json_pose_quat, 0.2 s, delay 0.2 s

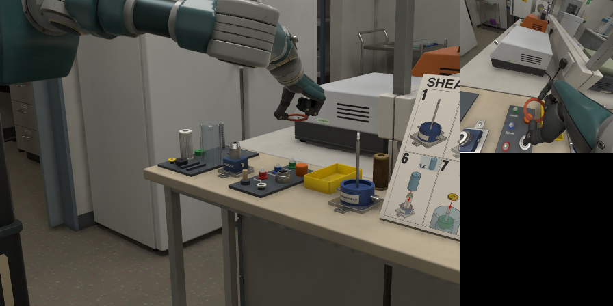R 543 -250 148, 9 36 -93, 97 -23 0, 30, tips 16 16 108, 16 78 109, 6 45 64, -10 42 57, -22 41 52. Base. Camera -475 -1179 462, 63 72 -27, 74 -67 -4
{"arm": {"position": [0.543, -0.250, 0.148], "rotation": [0.115, -0.769, -0.611, -0.148], "gripper": 0.030, "thumb": [0.016, 0.016, 0.108], "index": [0.016, 0.078, 0.109], "middle": [0.006, 0.045, 0.064], "ring": [-0.010, 0.042, 0.057], "little": [-0.022, 0.041, 0.052]}, "base": [0.000, 0.000, 0.000]}

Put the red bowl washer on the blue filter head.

{"arm": {"position": [0.529, -0.349, 0.166], "rotation": [0.092, -0.851, -0.492, -0.159], "gripper": 0.016, "thumb": [0.017, 0.020, 0.107], "index": [0.016, 0.075, 0.108], "middle": [0.006, 0.045, 0.065], "little": [-0.022, 0.041, 0.053]}}
